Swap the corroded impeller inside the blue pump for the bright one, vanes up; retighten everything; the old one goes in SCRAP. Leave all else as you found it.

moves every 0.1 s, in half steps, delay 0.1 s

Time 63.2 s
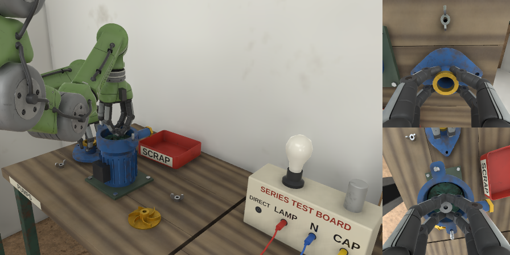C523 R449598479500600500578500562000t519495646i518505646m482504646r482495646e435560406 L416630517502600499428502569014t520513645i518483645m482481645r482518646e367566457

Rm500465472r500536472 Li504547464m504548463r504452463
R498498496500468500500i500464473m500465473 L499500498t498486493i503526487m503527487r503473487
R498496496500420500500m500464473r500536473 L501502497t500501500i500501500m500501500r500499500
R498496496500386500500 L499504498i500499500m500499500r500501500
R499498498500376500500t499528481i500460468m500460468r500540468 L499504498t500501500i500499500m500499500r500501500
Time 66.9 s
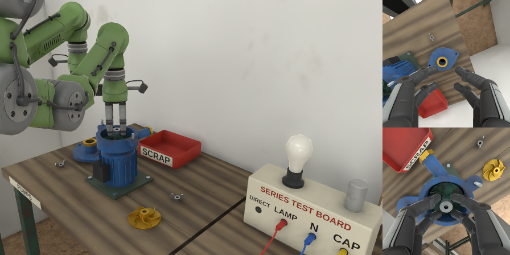C523 R449597478500600500518500402018t518483647i518517647m482517647r482483647e435554405 L412588521500600500462500593032t519524647i518476647m482476647r482524647e369548461

R499500498500626500500
R499500498500626500500e503510505
R499498498500626500500e502500504
R498498496500626500500e501498502
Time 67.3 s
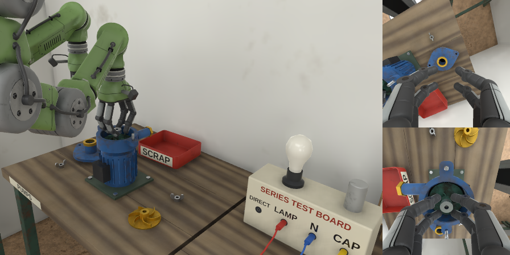C523 R449597478500600500435500424018t518483647i518517647m482517647r482483647e435557406 L413588521500600500462500593032t519524647i518476647m482476647r482524647e369548461

R498498496500628500500e501498502
R499500498500626500500e501498502
R499500498500626500500
R501500497500626500500e502504504
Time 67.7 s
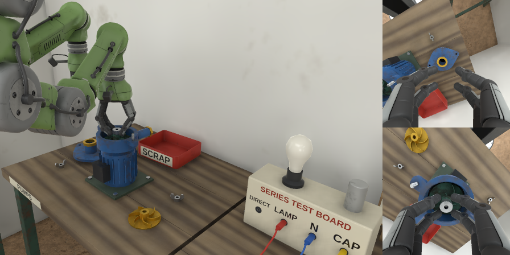C523 R449597478500600500401500513018t518483647i518517647m482517647r482483647e435557406 L412588521500600500462500593032t519524647i518476647m482476647r482524647e369548461

R501498497500628500500e501500502
R501498497500626500500t500501500i500499500r500501500e500494500 Le501502502
R499500498502626499500t500505500i500495500m500495500r500506500e501500502
R499498498502626499500e501502502
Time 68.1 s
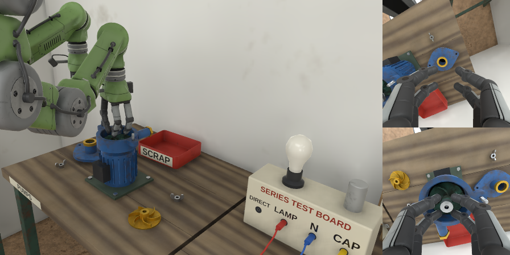C523 R449597478500600499448501586017t518483647i518517647m482517647r482483647e435557406 L413588521500600500462500593032t519524647i518476647m482476647r482524647e369548461

R499498498500626500500t500505500i500495500m500495500r500506500e502502504
R499498498500626500500t500505500i500495500m500495500r500506500e502500504
R499500498500628500500t500505500i500495500m500495500r500506500
R499498498502626499500t500505500i500495500m500495500r500506500e501512502
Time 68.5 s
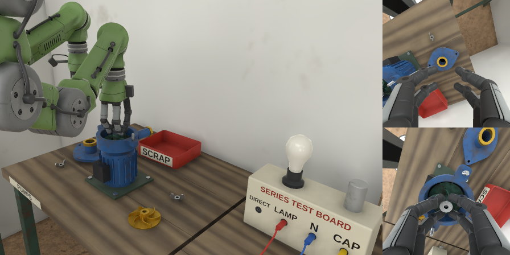C523 R449597478500600499534501594004t518490647i518510647m482511647r482491647e435557406 L413588521500600500462500593032t519524647i518476647m482476647r482524647e369548461

R501498497502596499500t500505500i500494500m500495500
R500498496500548500500t500509496i500487494m500487494r500513494
Rt500524486i500468479m500467479r500533478
Rt500529482i500462472m500461472r500539471
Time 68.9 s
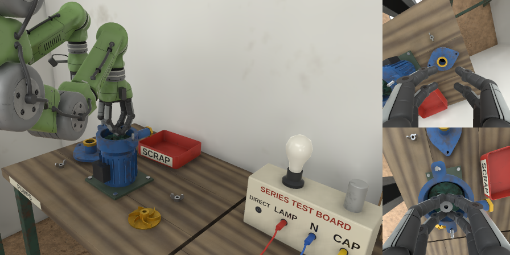C523 R449597478500600500578500563000t518493647i518506647m482507647r482495647e435559407 L413588521500600500462500593032t519524647i518476647m482476647r482524647e369548461

R501498497t500528480i500461469m500461469r500540467
Rt500525484i500465475m500465475r500536473
hold
L502498495
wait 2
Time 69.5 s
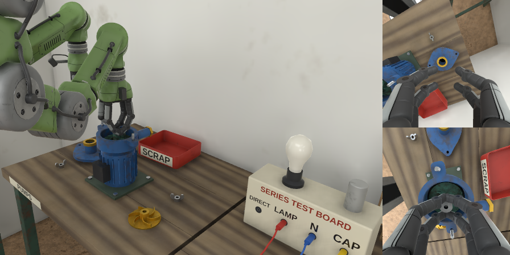C523 R449597478500600500578500563000t519497645i518503645m482503645r482497646e435559407 L413588521500600500462500593032t519524647i518476647m482476647r482524647e369548461

hold
R499498498500450500500i500465474
R498498496500402500500
R498498496502376499500t499526482i500463472m500464473r500539470
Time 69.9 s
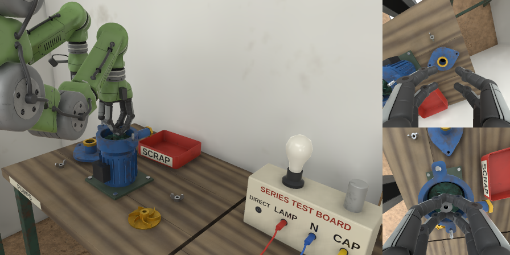C523 R449597478500600499570500571000t519497645i518504645m482503645r482496646e435559407 L413588521500600500462500593032t519524647i518476647m482476647r482524647e369548461

R498498496500374500500t499529479i500459466m500461468r500543464
R499498498500372500500t499532475i500455460m500457462r500546458
R499498498500374500500t499534473i500454457m500457460r500547455
R500498496500374500500t499534474
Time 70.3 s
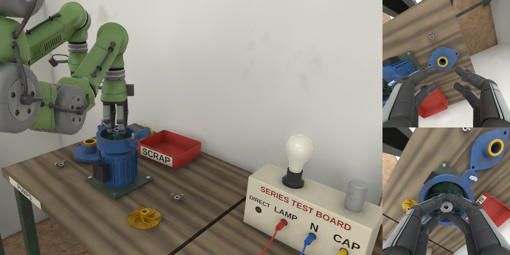C523 R449597478500600500490500599000t520497645i518505646m482502644r482496647e435555405 L413588520500600500462500593032t519524647i518476647m482476647r482524647e369548461

R500498496500374500500m500457461
R499498498500374500500
R499498498500374500500
R500498496500372500500
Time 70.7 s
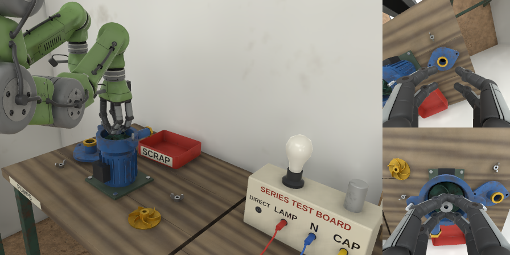C523 R449597478500600500416500555000t520497646i518505646m482502644r482495647e435551404 L413588521500600500462500593032t519524647i518476647m482476647r482524647e369548461

R500498496500374500500
R501498497500374500500
R501498497500374500500
R501498497502372499500
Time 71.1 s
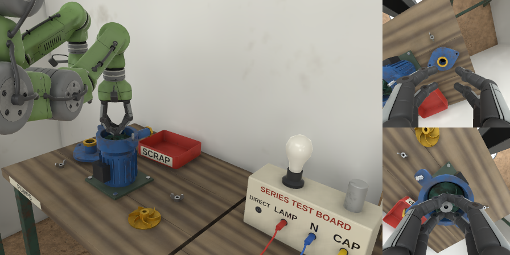C523 R449597478500600500405500470000t520497645i518505646m482502644r482494648e435547404 L413588521500600500462500593032t519524647i518476647m482476647r482524647e369548461

R501498497502372499500e500498500
R501498497500374500500
R501498497500374500500
R501498497500374500500
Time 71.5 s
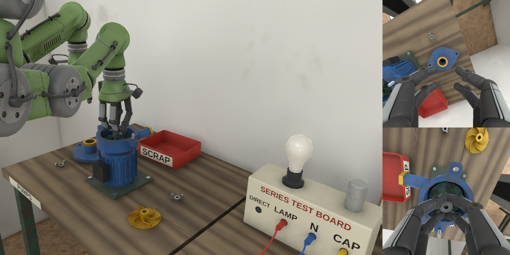C523 R449597478500600500464500407000t520497646i518505646m482502644r482494648e434546403 L413588520500600500462500593032t519524647i518476647m482476647r482524647e369548461

R501498497502374499500 L501498497
R501498497502372499500
R499498498500372500500
R499498498500374500500
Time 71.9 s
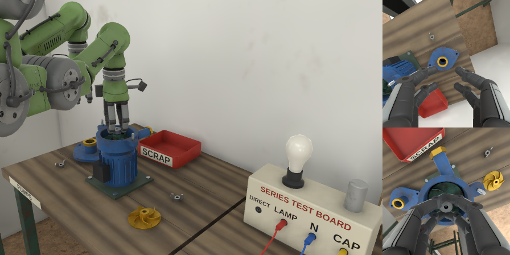C523 R449597478500600500540500408000t520497646i518505646m482502644r482494648e434542402 L413588520500600500462500593032t519524647i518476647m482476647r482524647e369548461

R499498498500374500500t499533474i500454458m500458462
R499498498500374500500t499524483i500464472m500467475r500539469
R499498498500390500500t499504495i500489492m500492494r500513490
R499498498500472500500t499489501i500509500m500512502r500492498
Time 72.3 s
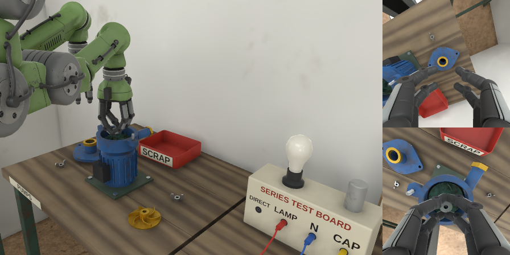C523 R449597478500600500599500485000t520496645i518505646m482502644r482494648e434540403 L413588520500600500462500593032t519524647i518476647m482476647r482524647e369548461

R499498498500562500500t499488502i500512501m500515503r500490499
R499498498500614500500t499490502
R498500496500626500500m500508502
R499500498500628500500
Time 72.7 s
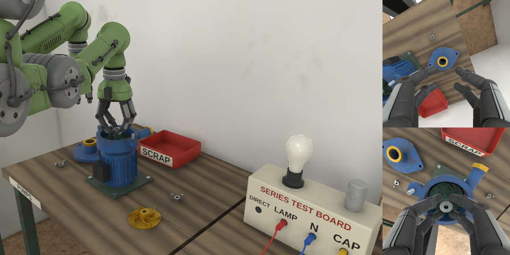C523 R449597478500600500597500476011t519486646i518513646m482512646r482487646e434542403 L413588520500600500462500593032t519524647i518476647m482476647r482524647e369548461

R501500497500626500500m500501500
R501500497502626499500
R499498498502626499500
R497498497500626500500
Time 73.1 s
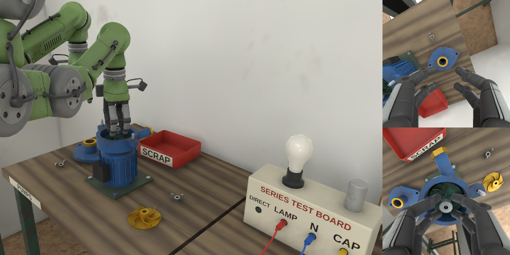C523 R449597478500600500542500409018t518483647i518517646m482517647r482483646e435547403 L413588520500600500462500593032t519524647i518476647m482476647r482524647e369548461

R498498496500626500500
R499500498500626500500
R499500498500626500500
R499500498500626500500
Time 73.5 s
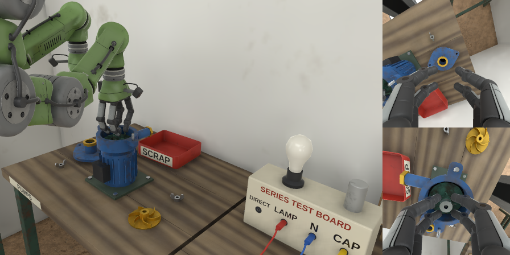C523 R449597478500600500446501416018t518483647i518517646m482517647r482483646e435552404 L413588520500600500462500593032t519524647i518476647m482476647r482524647e369548461

R501498497500626500500
R501498497501628502500
R499498498501628502500e502510504
R499500498500626500500
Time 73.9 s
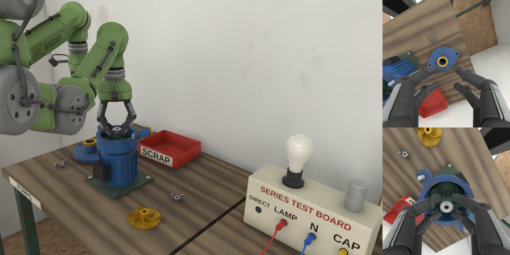C523 R449597478501600500402501478018t518483647i518517646m482517647r482483646e435557405 L413588520500600500462500593032t519524647i518476647m482476647r482524647e369548461

R498500496500626500500e502500504
R499500498500626500500e501498502
R499498498500626500500t500503500i500498500m500497500r500502500e502498504
R499500498500626500500t500505500i500495500m500495500r500505500e502502504
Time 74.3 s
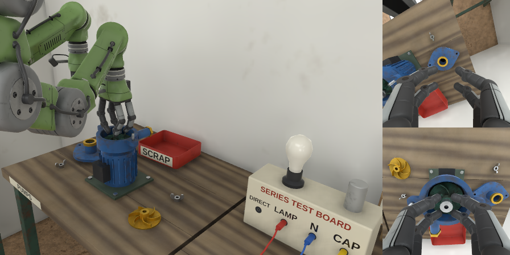C523 R449597478500600500422500563018t518483647i518517646m482517647r482483646e435557406 L413588520500600500462500593032t519524647i518476647m482476647r482524647e369548461

R501498497500626500500t500505500m500495500e501500502
R501498497500626500500t500505500i500495500m500495500r500505500e503498501
R501498497502626499500t500505500i500495500m500495500r500505500e501500502
R499498498502626499500t500505500i500495500m500495500r500505500e500504500
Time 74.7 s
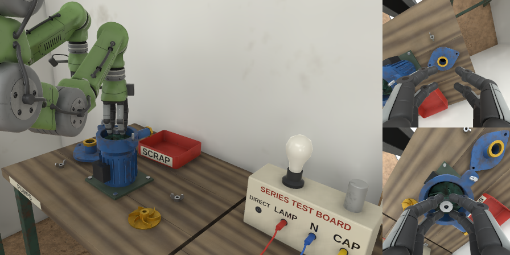C523 R449597478500600500510500599007t518489647i518512646m482512647r482488647e435557406 L413588520500600500462500593032t519524647i518476647m482476647r482524647e369548461

R498498496502618499500t500501500i500495500m500495500r500505500
R499500498500578500500t500499500i500495500m500495500r500505500
Rt500508497i500490496m500490496r500510496
R501500497501506502500t500523488i500473483m500471482r500528483
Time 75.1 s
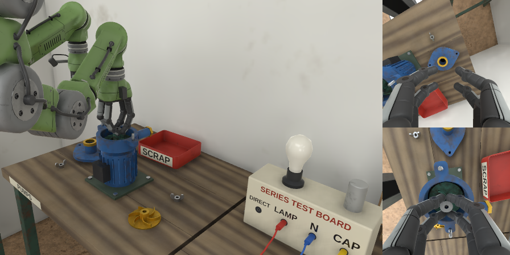C523 R449597478501600500576500564000t518491647i518507647m482507647r482493647e435559406 L413588520500600500462500593032t519524647i518476647m482476647r482524647e369548461

Rt500529482i500465473m500462471r500537472
Ri500467475m500464473r500536474
R498498496500490500500m500466475
R498496496500450500500i500467476
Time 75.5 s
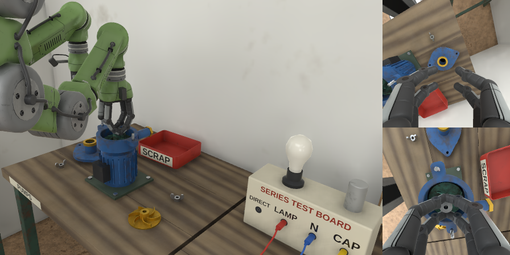C523 R449597478500600500578500562000t519496645i518503644m482503645r482496645e435559406 L413588521500600500462500593032t519524647i518476647m482476647r482524647e369548461

R499496498500404500500
R499498498500378500500
R498496496502374499500t499527481i500463471m500462470r500538470
R498496496502374499500t499531478i500459466m500459465r500542465
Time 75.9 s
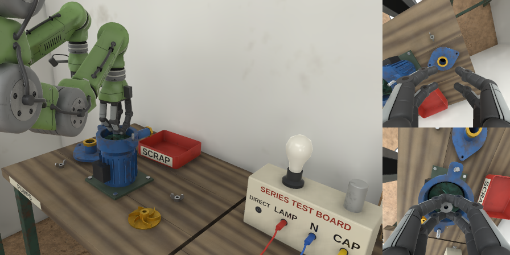C523 R449597478500600500534500594000t519497645i518504645m482503645r482496645e435557406 L413588521500600500462500593032t519524647i518476647m482476647r482524647e369548461

R499498498500374500500t499533474i500456460m500456459r500544459
R499498498500374500500
R498496496500374500500r500544460
R500496496500374500500i500457461
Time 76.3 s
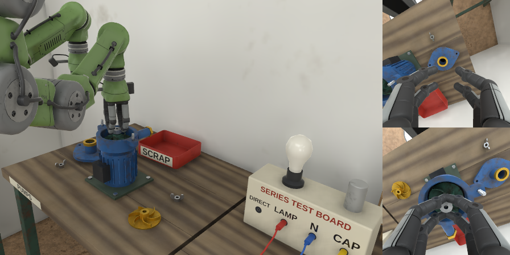C523 R449597478500600500448500585000t519497645i518503645m482503645r482496645e435553405 L413588520500600500462500593032t519524647i518476647m482476647r482524647e369548461

R499496498500374500500t500533475
R499496498500372500500
R499496498502372499500e498472496 Le501502502
R499496498502374499500
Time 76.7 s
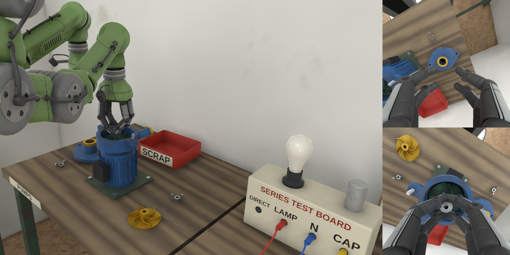C523 R449597478500600500401500513000t519497645i518504645m482503645r482496645e435549404 L413588521500600500462500593032t519524647i518476647m482476647r482524647e369548461

R501498497500374500500e500492500
R501498497500374500500
R499498498500372500500e501502502
R498496496502372499500i500455460m500457460e500500500
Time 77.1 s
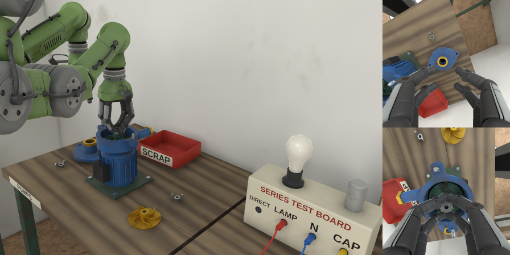C523 R449597478500600500427500431000t519496645i518505645m482502645r482496645e435546403 L413588520500600500462500593032t519524647i518476647m482476647r482524647e369549461

R500496496502374499500e500502500
R501498497500374500500e501498502
R499498498500374500500e502500504
R499498498500374500500e501500502
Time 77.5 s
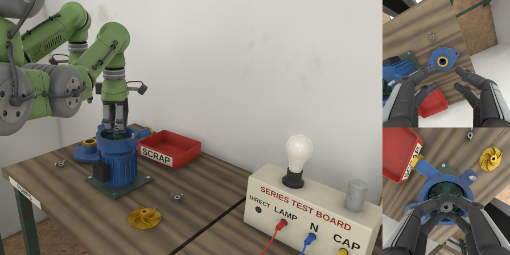C523 R449597478500600500497500400000t519496645i518505645m482503645r482495645e434546403 L413588520500600500462500593032t519524647i518476647m482476647r482524647e369549461

R501498497500372500500e500500500
R499498498500372500500e500500500
R499498498500374500500t499533475i500456461r500545460e500500500
R499498498500374500500t499524483i500465474m500466474r500536473e500500500
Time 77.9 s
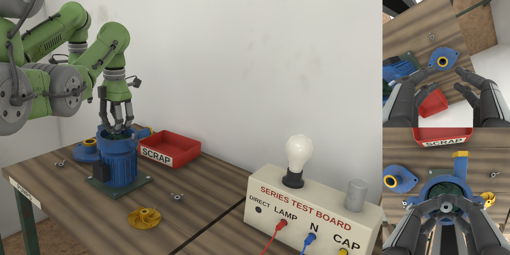C523 R449597478500600500576500435000t519496645i518505645m482503645r482495645e434546403 L413588520500600500462500593032t519524647i518476647m482476647r482524647e369549461

R499498498500390500500t499504496i500489493m500491493r500511493
R499498498500470500500t499489501i500509501m500511501r500491501
R499498498500560500500t500488501i500512501m500513501r500489501
R499498498502612499500i500512502m500511502
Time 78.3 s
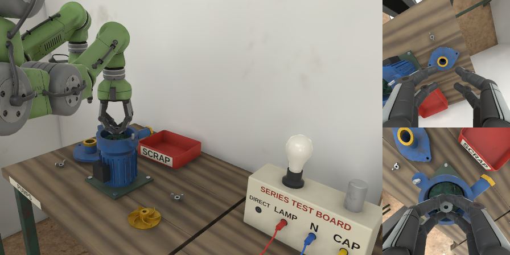C523 R449597478500600500600500504000t519493645i518506644m482506645r482493645e434545403 L413588520500600500462500593032t519524647i518476647m482476647r482524647e369549461

R498498496502624499500t500495501m500507502
R500500496500624500500i500503501m500503501
R501498497501624502500m500501500
R499500498500622500500
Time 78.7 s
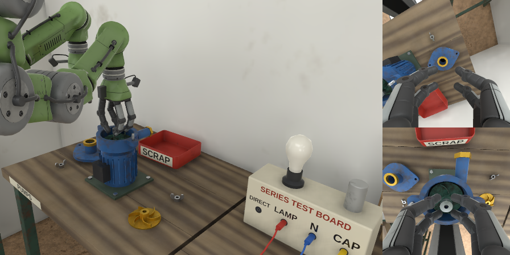C523 R449596478500600500571500430018t519483647i518517646m482517647r482484647e435550404 L413588520500600500462500593032t519524647i518476647m482476647r482524647e369549461

R499500498500622500500
R499498498500624500500
R499498498500624500500
R499498498500622500500
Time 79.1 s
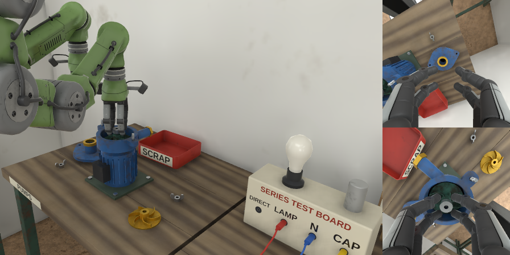C523 R449597478500600500492500400019t518483647i518518647m482517646r482483647e435554405 L413588520500600500462500593032t519524647i518476647m482476647r482524647e369549461

R499500498500624500500e502510504
R501500497500624500500e501500502
R500500496500622500500e501498502
R498500496500622500500e501498502
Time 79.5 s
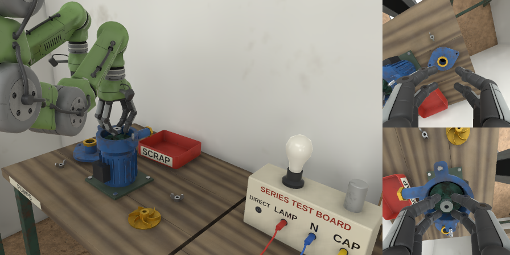C523 R449596478500600500425500434019t518483647i518518647m482517646r482483647e435557406 L413588520500600500462500593032t519524647i518476647m482476647r482524647e369548461

R499498498500624500500e501498502
R499498498500624500500e501498502
R499500498500624500500e501500502
R499500498500624500500e501500502
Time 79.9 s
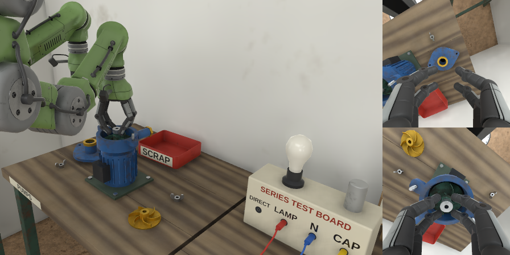C523 R449596478500600500403500524019t518483647i518518647m482517646r482483647e435556406 L413588520500600500462500593032t519524647i518476647m482476647r482524647e369548461

R499498498500624500500t500503500i500497500m500498500r500503500e501502502
R498498496500624500500t500505500i500495500m500495500r500505500e500500500
R499498498502624499500t500505500i500495500e500500500
R501498497502622499500t500505500i500495500m500495500r500505500e500500500
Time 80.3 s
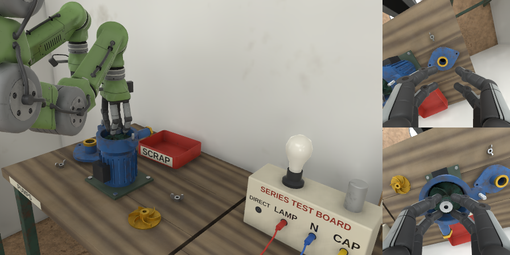C523 R449596478500600500447500585016t518484647i518516647m482516646r482484647e435556406 L413588520500600500462500593032t519524647i518476647m482476647r482524647e369548461

R501500497501622502500t500505500i500495500m500495500r500505500e501502502
R498500496501624502500t500505500i500494500m500495500r500505500e501502502
R499500498500616500500t500505500i500494500m500495500r500505500
R499498498500576500500t500504500i500495500m500495500r500505500
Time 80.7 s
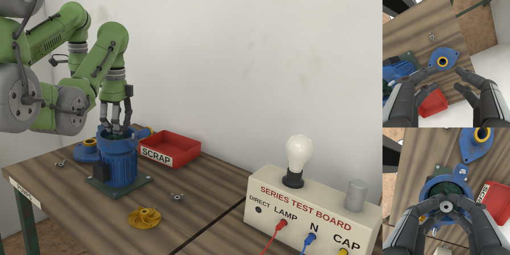C523 R449597478500600500541500591002t519492647i518509647m482509647r482491647e435557406 L413588520500600500462500593032t519524647i518476647m482476647r482524647e369549461

Rt500508497i500488495m500488495r500511495
R501498497502506499500t500522487i500469481m500469481r500530481
Rt500529481i500461471m500461471r500538471
Rm500463473r500537473
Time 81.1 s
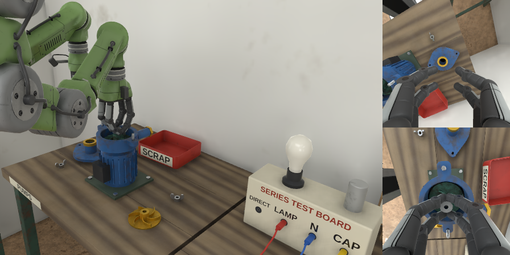C523 R449597478500600500569500573000t519494647i518506647m482506647r482494647e435558406 L413588520500600500462500593032t519524647i518476647m482476647r482524647e369549461

hold
hold
Rt499526483
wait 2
R501496497500450500500i500464473
R501496497500402500500
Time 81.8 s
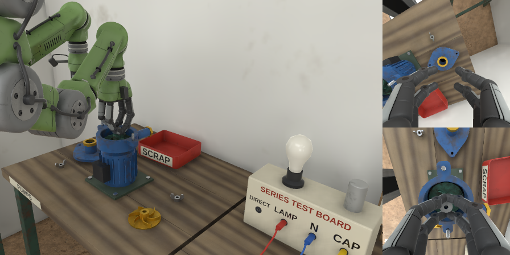C523 R449597478500600500567500574000t519497645i518504646m482505646r482495646e435558406 L413588521500600500462500593032t519524647i518476647m482476647r482524647e369549461

R501496497500378500500t500527482i500461470m500462471r500538471
R501498497500378500500t500530479i500457465m500458466r500542466
R501498497500376500500t500533475i500454459m500455460r500545460
R501498497500376500500t499534474i500452456m500454458r500547458
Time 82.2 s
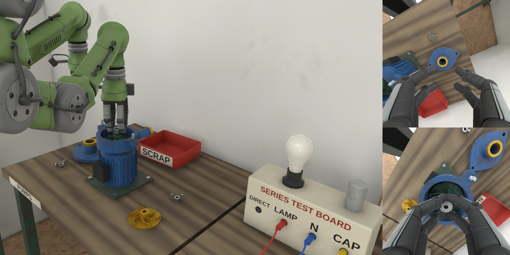C523 R449597478500600500490500599000t519497645i518505647m482504646r482495646e435555405 L413588520500600500462500593032t519524647i518476647m482476647r482524647e369549461

R501498497500376500500
R501498497500376500500r500546458
R501498497500376500500
R501496497500376500500
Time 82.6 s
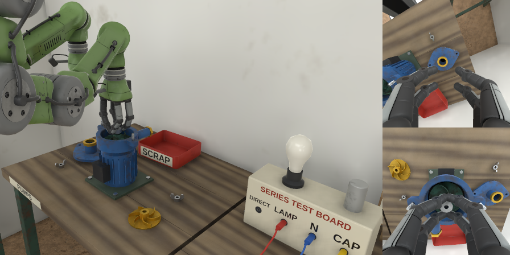C523 R449597478500600500417500556000t519497645i518505646m482505646r482496645e435551404 L413588520500600500462500593032t519524647i518476647m482476647r482524647e369549461

R501496497502378499500
R501498497502378499500
R501498497500376500500
R501498497500376500500e500488500
